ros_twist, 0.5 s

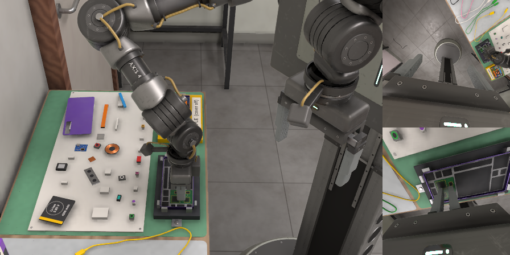R 353 -217 34, 1 0 -100, -64 -77 0, 12. L 368 121 445, 0 0 -100, 0 -100 0, 110. Base. Camera 840 398 957, -48 -57 -67, -77 63 1

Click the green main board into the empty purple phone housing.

right_twist: {linear: {x: 0.000, y: -0.001, z: -0.016}, angular: {x: 0.00, y: 0.00, z: 0.00}}
right_gripper: {position: 0.012}
left_twist: {linear: {x: 0.000, y: 0.000, z: 0.000}, angular: {x: 0.00, y: 0.00, z: 0.00}}
left_gripper: {position: 0.110}
cmd_vel: {linear: {x: 0.000, y: 0.000}, angular: {z: 0.000}}
